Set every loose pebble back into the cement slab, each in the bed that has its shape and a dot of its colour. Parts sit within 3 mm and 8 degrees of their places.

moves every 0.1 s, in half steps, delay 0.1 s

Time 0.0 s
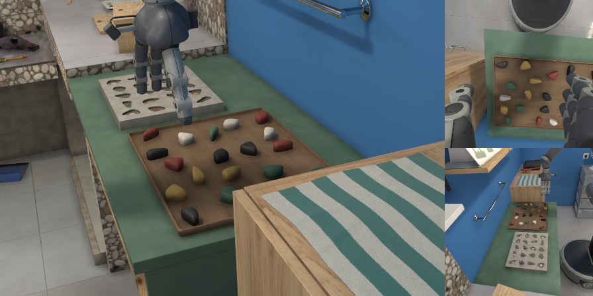C526 R468591501500600500465500594152t500408676i530590678m500590678r470590678e393459511

hold
Ri500503499r500503499
Ri500513494r500513494
Ri500520490r500520490
Ri500528483r500528483
Ri500521485r500521485
Ri500511491r500511491
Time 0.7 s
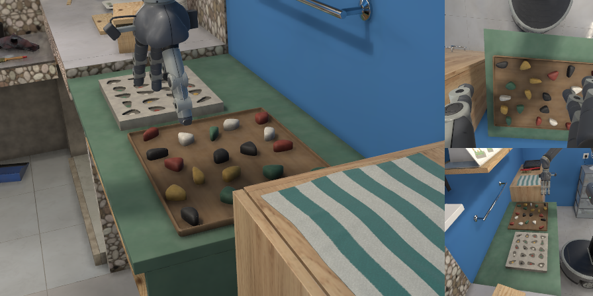C526 R468591501500600500465500594152t500407676i530616665m500590678r470616665e393459511

Ri500505496r500505496
hold
Ri500505496r500505496
Ri500505496r500505496 B501500503
B502500512
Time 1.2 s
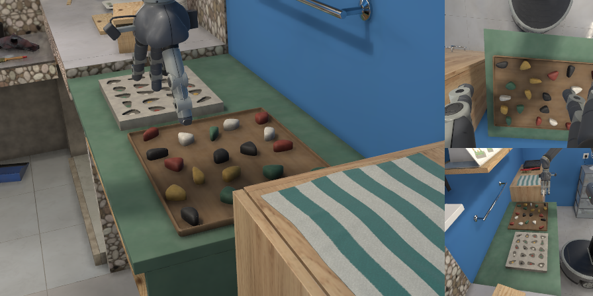C526 R468591501500600500465500594152t500407676i530622660m500590678r470622660e393459511

B505500525
R500500503i500502498r500502498 B507500537
B509500548
R500500503 B511501557
Ri500503497r500503497 B513501565
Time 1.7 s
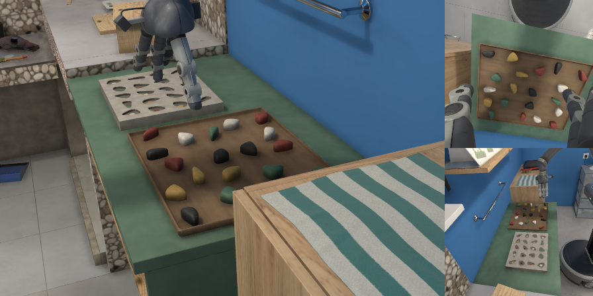C526 R470591520500600500453500588152t500407676i530622659m500590678r470622659e394459519

R499500502 B514501570
R499500502 B514501574
B514501576
B515501576
B515501573
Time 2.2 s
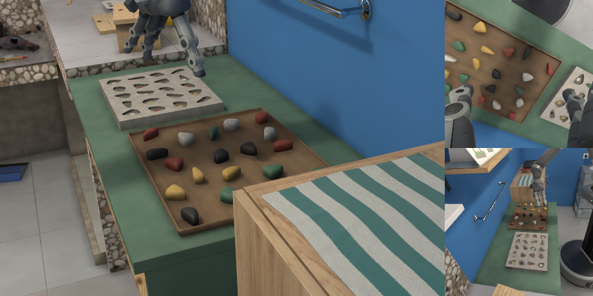C526 R464591561500600500431500572152t500407676i530622659m500590678r470622659e392459538

B514501570
B512501564
B511501556
B509501545
R501500498 B507500535
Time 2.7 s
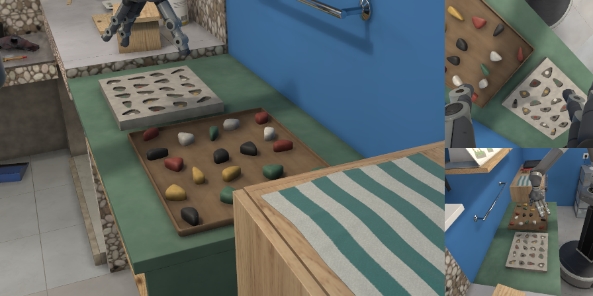C526 R451591594500600500415500553152t500407676i530622659m500590678r470622659e386459555

B504500523
R502500497 B502500512
R502500497
hold
hold
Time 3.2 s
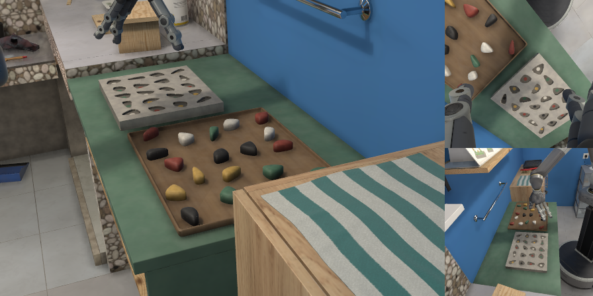C526 R447591601500600500412500548152t500407676i530622659m500590678r470622659e383459560

hold
R500502497500508500500t500506500i500503497m500494500r500503497
R501506496500516500500t500512500m500488500
R501512496500526500500t500511500m500489500
R500516493500536500500t500510499i500503497m500490499r500503497
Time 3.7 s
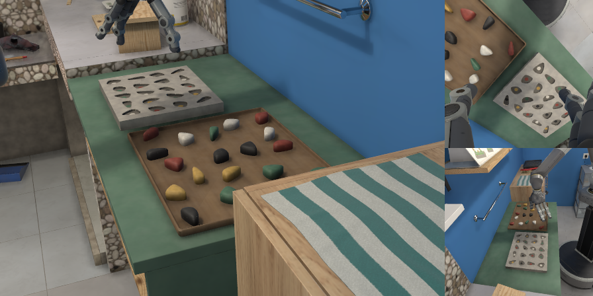C526 R447592600500600500417500555141t500416677i530622660m500581679r470622660e383459560

R500518490500544500500t500508499m500490499
R498520489500550500500t500507500m500489500
R498522489500552500500t500506500m500488500
R501524488500550500500t500507500m500488500
R501524488500550500500t500507500m500488500
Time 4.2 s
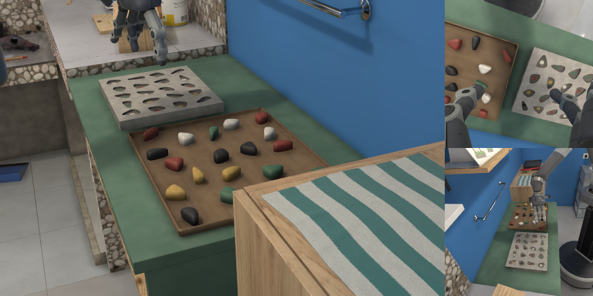C526 R447598598500600500449500586114t500427676i530621660m500564678r470621660e383461564

R501522488500550500500t500508499m500488500
R499520487500552500500t500508499m500488500
R498522489500552500500t500509500m500488500e494512525
R501524488500550500500t500509500m500488500
R500524490500550500500t500510500m500488500
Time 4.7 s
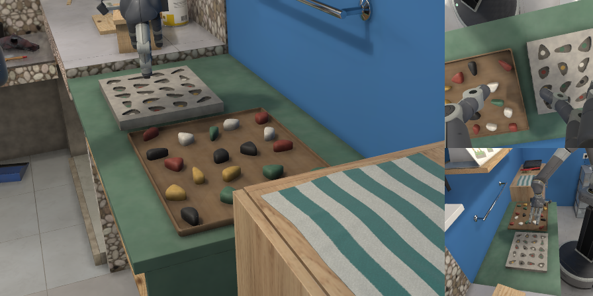C526 R447604595500600500497500600085t500438676i530621660m500546678r470621660e383464569

R499522487500550500500t500510500m500488500
R499520487500550500500t500510500m500490500
R499522487498550499500t500512500m500495500
R500524490500550497500t500512500m500497500
R500524490501550498500t500512500
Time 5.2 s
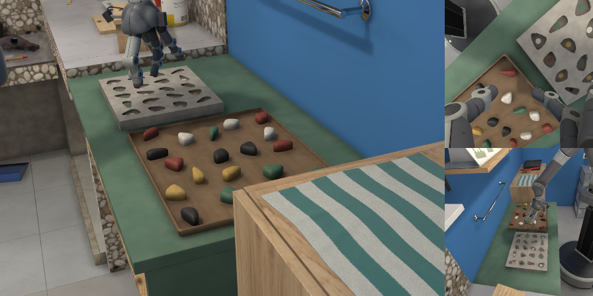C526 R447611591500600500544500590056t500453676i530621660m500532678r470621660e383467575

R499522487500552500500t500512500
R501522486500552500500t500502499i500503497m500494499r500503497e499520526
R500522490500550500500t500509498i500501499m500483495r500501499e499520526
R500522490500550500500t500502500i500504496m500498500r500504496e500520524
R499522487500550500500t500510498i500502498m500491497r500502498e499520522
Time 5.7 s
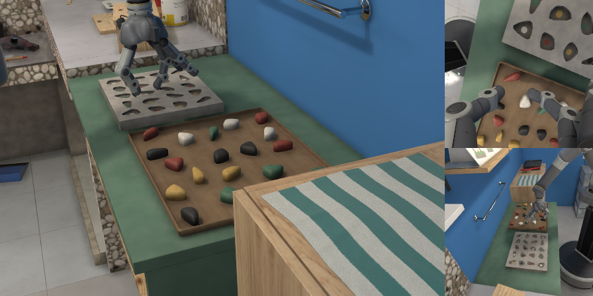C526 R447617588500600500582500558033t500465675i530620661m500521676r470620661e383472582

R499522487500550500500t500502501i500505496m500510503r500505496e499520522
R500522490501552498500m500508502e501520523
R499524487501552498500t500498501e500522524
R499524487500550500500i500504496r500504496
R501524488500550500500
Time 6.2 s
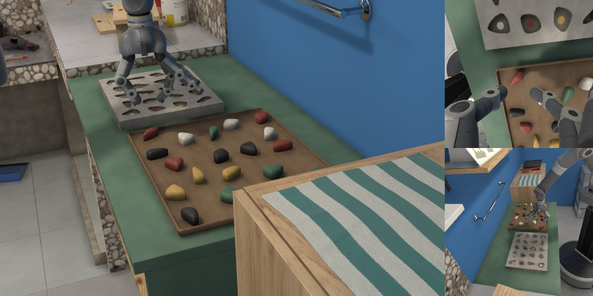C526 R447623585500600500599500511038t500468676i530622659m500530678r470622659e383478588

R500528490500550500500i500503497r500503497
R500532490500548500500i500504496r500504496
R500536490500546500500i500503497r500503497
R501538491501538498500
R500538493501528498500
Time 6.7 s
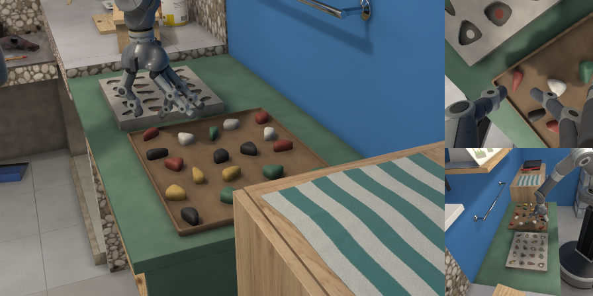C526 R447632582499600500594500466039t500467676i530621660m500530678r470621660e385486595

R499528494500516500500
R498518499500508500500i500503497r500503497
R499508502
hold
R500500500i500503497r500503497
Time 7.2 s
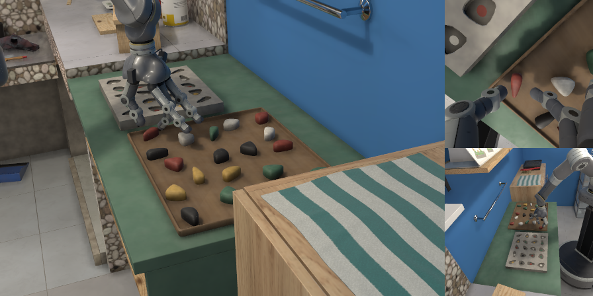C526 R447638581500600500589500455039t500467676i530619662m500530678r470619662e387492598

hold
R501502498i500503497r500503497
R501510498i500506495r500506494
R498520499
R500520500i500505496
R500512500i500503497
R501506498500498500500
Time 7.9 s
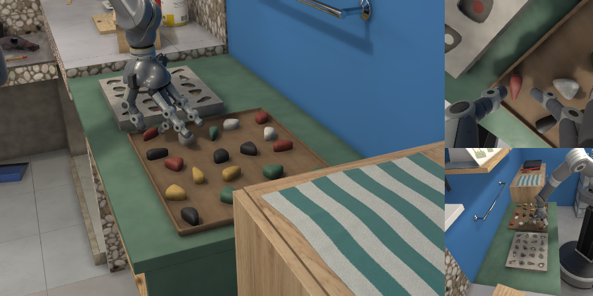C526 R447641581500600500589500455039t500467676i530623658m500530678r470619662e389494598

R505502496r500506495
R511500495r500503497
R515500493r500504497
R517500493r500503497
R517500493
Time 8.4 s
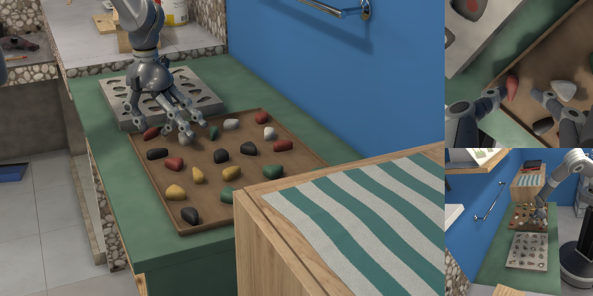C526 R449642580500600500590500456039t500467676i530625657m500530678r470622659e391495598

R512500494
R508498496
R503494500e495500504
R499490502
R493486503
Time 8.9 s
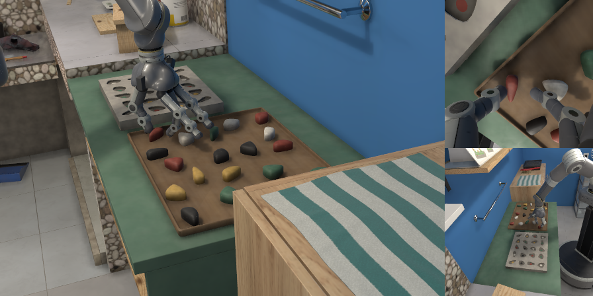C526 R452641579500600500590500456039t500467676i530625657m500530678r470625657e393496598

R493482503
R495486506
R496494512
R497500510
R498502506
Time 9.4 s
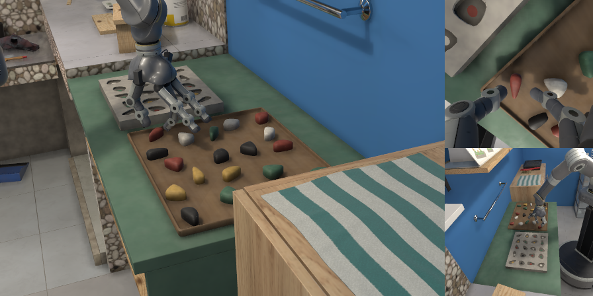C526 R451638581500600500590500456039t500467676i530625657m500530678r470625657e390493598

hold
hold
hold
R498516503t500505500m500495500
R494532505
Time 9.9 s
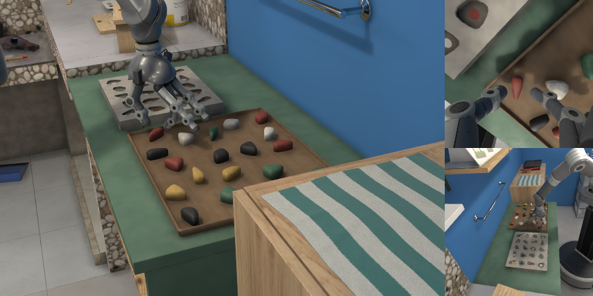C526 R450639581500600500590500456039t500467676i530625657m500530678r470625657e389493598

R495530504m500495500
R499518502t500504500m500495500
Rt500504500m500495500
R501502498t500504500m500495500
R500500500t500504500m500495500
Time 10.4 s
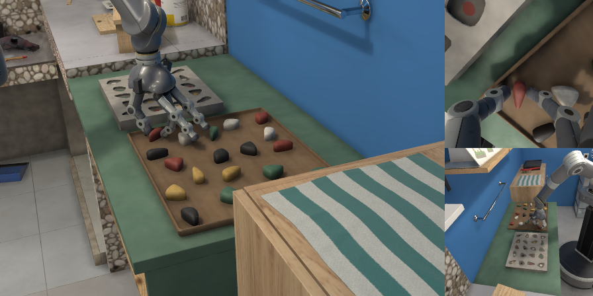C526 R449644582500600500590500456025t500474676i530625657m500522678r470625657e391497599

Rt500504500m500495500
Rt500504500m500495500
Rt500501500m500497499
R500498500t500503499i500496503m500493497r500496503
R500496500t500506497i500493506m500488495r500493506
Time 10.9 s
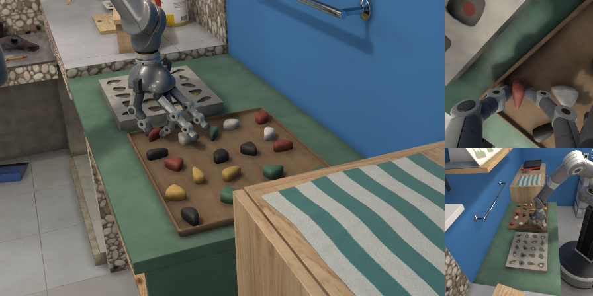C526 R449644582500600500590500456019t500477676i530624657m500519679r470625657e391497599

R500486500t500507497i500492506r500493506
R499474502t500508498i500492506m500488496r500492506
R496458512500502500500i500492506r500492506
R495446528500504500500i500492505r500492506
R489448553500510500500i500492505r500492505
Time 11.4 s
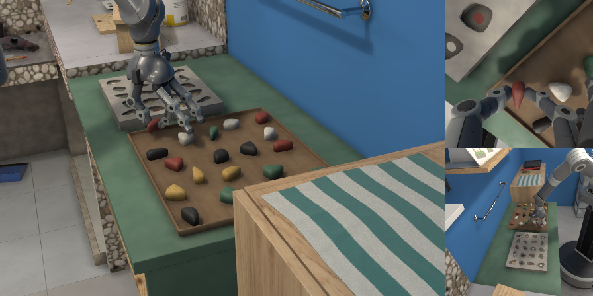C526 R449637584500600500589500455017t500478676i530613666m500518678r470613666e388493598

R483458579500516500500t500507497i500492505r500492505e430498521
R476474601500520500500i500492505r500492505
R474486619500524500500i500492505r500492505
R473494623499528502500i500491504r500493504
R473500626500528500500
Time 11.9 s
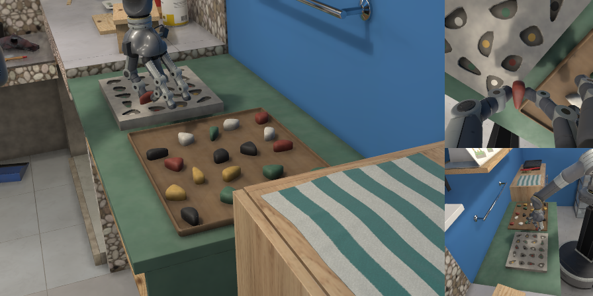C526 R443629610500600500579500439017t500478675i530601674m500518678r470601674e370493604

R472502625500528500500
R473500623500528500500
R475500625503528500500e461554526
R473500623503528500500
R472502625500528500500
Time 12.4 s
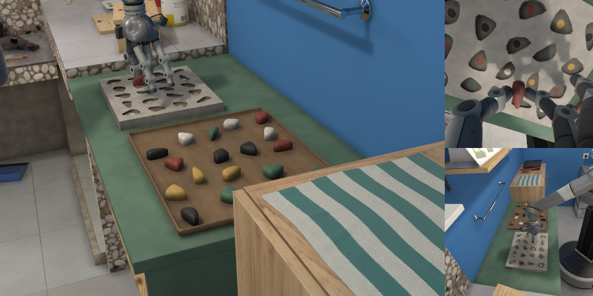C526 R436629644500600499560499420017t500478675i530595675m500518678r470598675e357508612

R473504623500528500500
R476508616503526500500
R479510605503524500500
R482514583503520500500
R488518561503516500500
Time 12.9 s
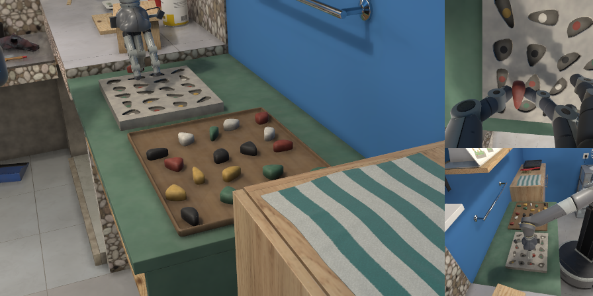C526 R428631675500600498538498408017t500478675i530595675m500518678r470598675e356525618

R493514537504510501500
R499510519
R503516507
R502524501
R501522498
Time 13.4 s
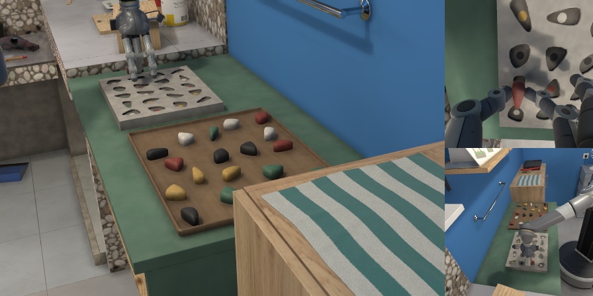C526 R427635683500600500533500405017t500478675i530595675m500518678r470598675e359532619

R501514498
R500506500
R500502500
hold
hold
R500498497500504500500
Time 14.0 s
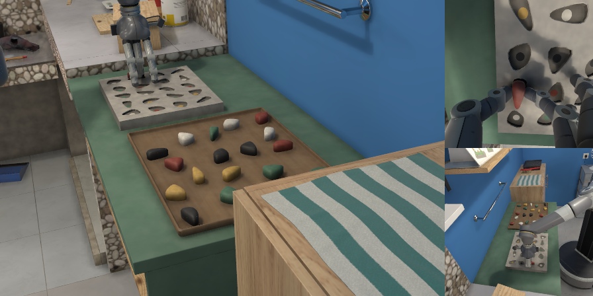C526 R427638683500600500533500406017t500478675i530595675m500518678r470598675e360534619

R499496494500506500500
hold
hold
hold
R502506501498502499500t500505499i500499501m500491497r500499500
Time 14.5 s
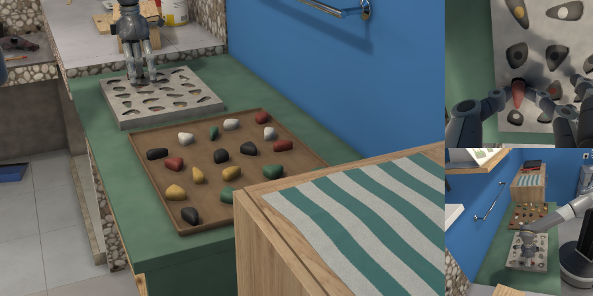C526 R427638682500600500530500405017t500478675i530595675m500518678r470598675e359534619

R502510501t500502500i500500501m500497499
R500508500t500499500i500500499m500501500r500501500
Rt500498500i500500499m500502500r500501500
Rt500496500m500503500
R500500500t500495500i500501500m500504500
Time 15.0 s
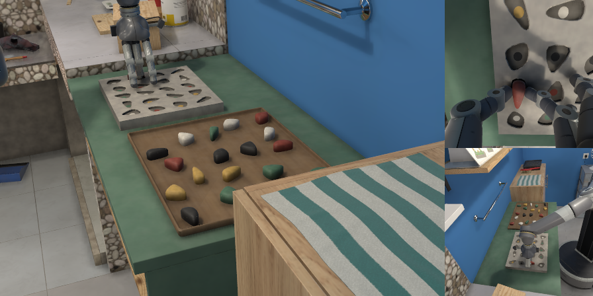C526 R427639682500600500529499404020t500477676i530594675m500520678r470599675e359535619

R500494500t500485500i500515493m500515500r500513492e491502499
R501484498t500481500i500517491m500518500r500519488
R508472489t500488500i500520488m500513500r500520487
R519462477t500495500i500516489r500513490
R533462457i500511492r500508493
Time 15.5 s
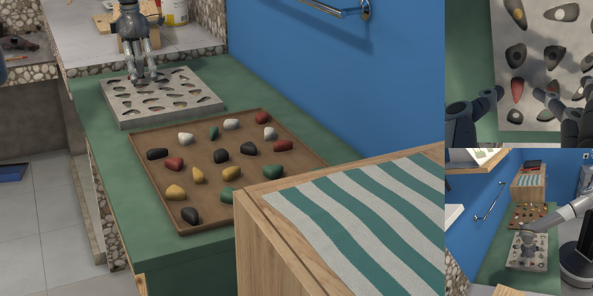C526 R427636681501600499529499404053t500460676i530612667m500536678r470616665e358533619

R546470437i500507494
R562480417
R573490405
R575496399r500505496e534472490
R575498399e539482491
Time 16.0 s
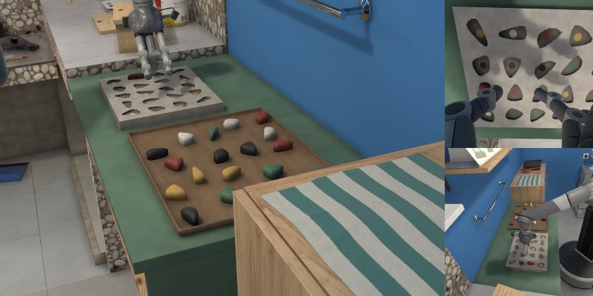C526 R442629663500600500530500404055t500460676i530624657m500538678r470619662e362522617

R575498399r500505496
R575500399
R577500400
R575500399
R575500399r500502498e561494480
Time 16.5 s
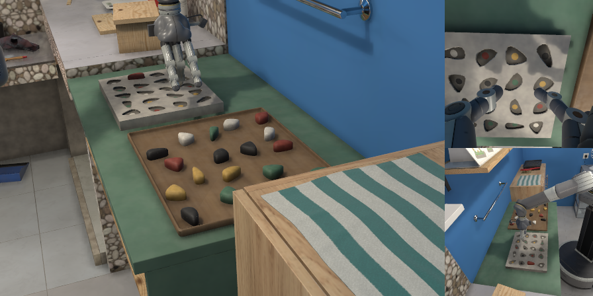C526 R463629635500600500530500404055t500460676i530624657m500538678r470623658e376517613

R575500399e565498478
R575502399e569498473
R576506402e571502470
R570514405e569510469
R563522415e567518469
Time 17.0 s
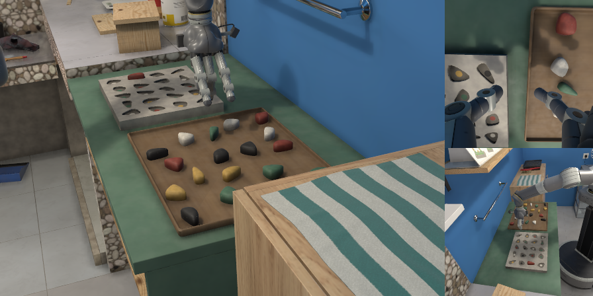C526 R483629607500600500530500404055t500460676i530624657m500538678r470623659e395516606

R552530431e556524474
R536532450e541522480
R522528469e525520489
R511518485
R504510495
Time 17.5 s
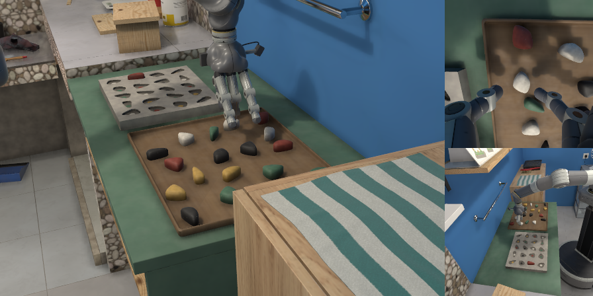C526 R496637590500600500530500404055t500460676i530624657m500538678r470623659e409521599

hold
R500500500
hold
R500502500t500504500m500495500r500502498
R498516499t500505500m500494500
R498530499502498501500
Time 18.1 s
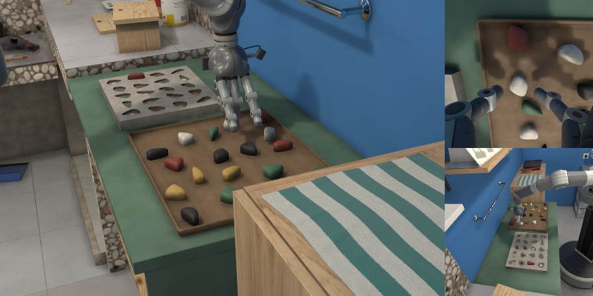C526 R497639590500600499529499404051t500461676i530624657m500536678r470622659e410522599

R498530499t500505500m500494500
R501520498501498498500t500505500m500494500
R500508500t500505500m500494500
Rt500505500m500494500
Rt500505500m500494500
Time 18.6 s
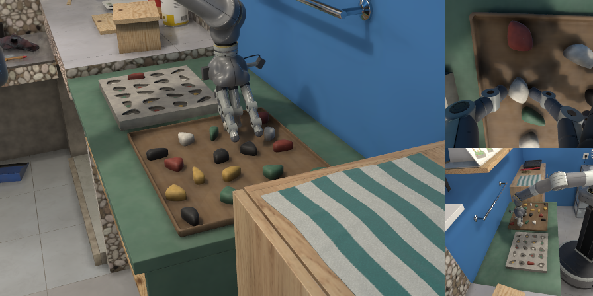C526 R496644590500600500531500405036t500468676i530624657m500527678r470622660e411525599

Rt500501500m500498499
Rt500503499i500499501m500494498r500502498
Rt500506498i500493506m500489496r500498501
R500498500t500508498m500487496r500494505
R500494500t500507498i500492506r500492506
R500484500t500508498i500492506r500494504
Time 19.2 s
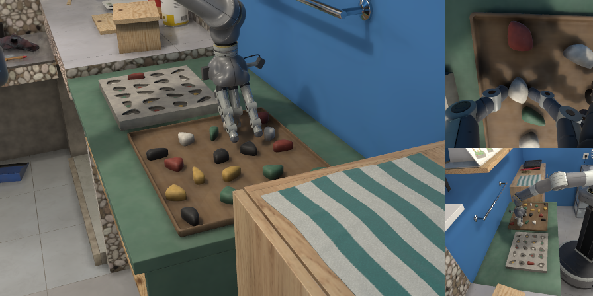C526 R496644590500600500531500405032t500470676i530619661m500525678r470617664e411525599

R497474500i500492506m500488496r500496503
R491458506i500492505r500499500
R483446517i500492505r500501499
R467446535i500492505
R451458548499498502500i500492505r500495503e445470525
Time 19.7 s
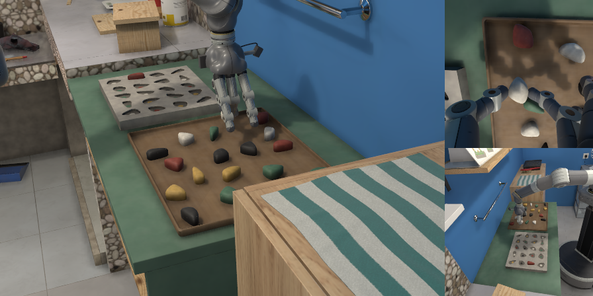C526 R495635591501600501531500405032t500470676i530607670m500525678r470607670e408519600

R436474562499496502500i500492504e436480531
R426486572499496502500e429482530
R421494576499496502500i500496502r500497502e427488529
R422496577500496500500i500496501e429492527
R422500577500496500500
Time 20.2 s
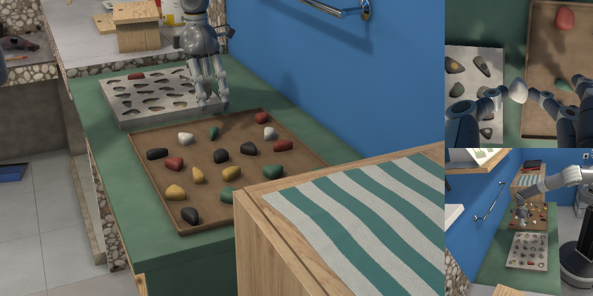C526 R477628609500600500533500406032t500470676i530597675m500525678r470603673e389512607

R422500577499496502500i500498501r500500499
R422500577500496503500
R424500576502496501500r500500499
R422500574500496500500r500496502
R421500576500496500500r500494503e432510513
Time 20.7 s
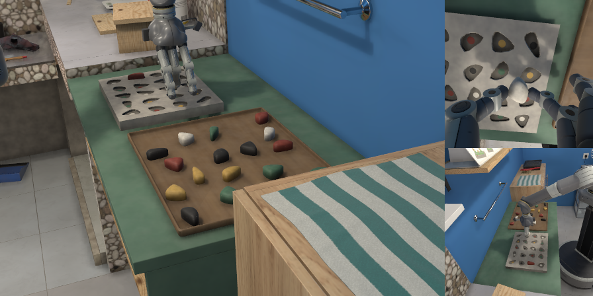C526 R455628630500600500537500407032t500470676i530595676m500525678r470601673e371511612

R422500577500496500500
R422500577500496500500
R422498577502496501500
R424500576502496501500
R424502576500496500500
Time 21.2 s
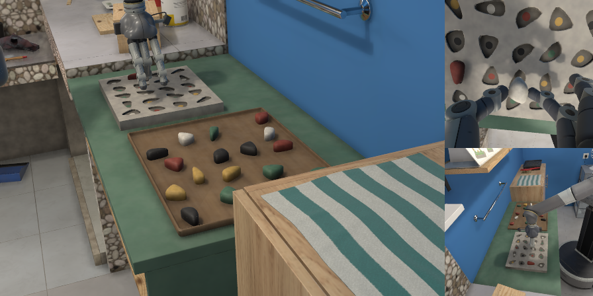C526 R434628651500600500540500408032t500470676i530594676m500525678r470596676e353513615

R424504576499496502500
R427508571502496501500e462526505
R433510565502496501500
R447514553
R463516538500498500500
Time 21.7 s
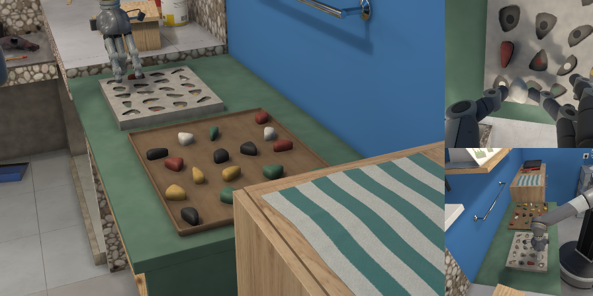C526 R413630670500600500543500410032t500470676i530594677m500525678r470596676e342519616

R478514521
R489510512
R496516505
R500524500
R501522498
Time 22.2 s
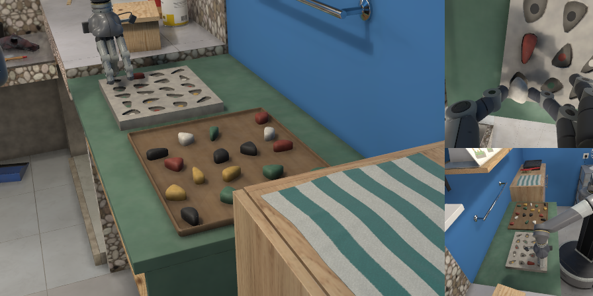C526 R407634677500600500544500410032t500470676i530594677m500525678r470596676e341524616

R500514500
R500506500
R500502500
hold
hold
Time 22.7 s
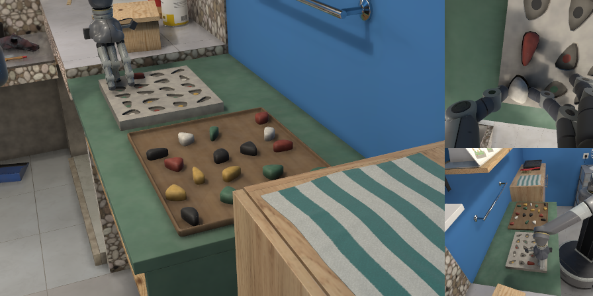C526 R407638677500600500544500410032t500470676i530594677m500525678r470596676e341526617

R501504498500504500500t500506498m500491497r500499500
R502508497500506500500t500502499m500497499
Rt500499500m500501500r500501500
R501502498500502500500t500498500m500502500r500501500
Rt500497500m500503500
